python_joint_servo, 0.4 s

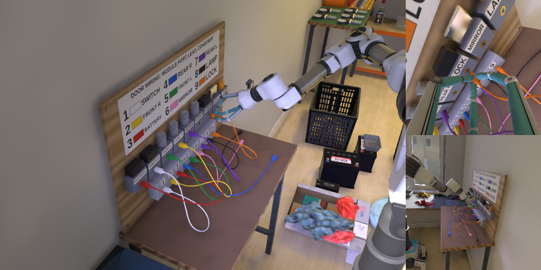R joints 89 69 -119 115 16 -47 -87, 678 -368 211, 76 -9 -64, -64 7 -76, 7, tips 0 -5 198, 10 6 199, -10 7 199. Torso joints 434. Base. Camera 268 869 1025, 29 -76 -58, -93 -36 0
arm.servo_j([1.546, 1.205, -2.081, 1.999, 0.272, -0.826, -1.526])
arm.gripper.move(0.007)
arm.move_thumb(0.000, -0.005, 0.198)
arm.move_index(0.010, 0.006, 0.199)
arm.move_middle(-0.010, 0.007, 0.199)
torso.move(0.434)
base.move(0.000, 0.000, 0.000)

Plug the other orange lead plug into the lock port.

arm.servo_j([1.551, 1.179, -2.076, 1.961, 0.302, -0.815, -1.543])
arm.gripper.move(0.016)
arm.move_thumb(0.000, 0.000, 0.196)
arm.move_index(-0.022, -0.001, 0.185)
arm.move_middle(0.021, -0.001, 0.185)
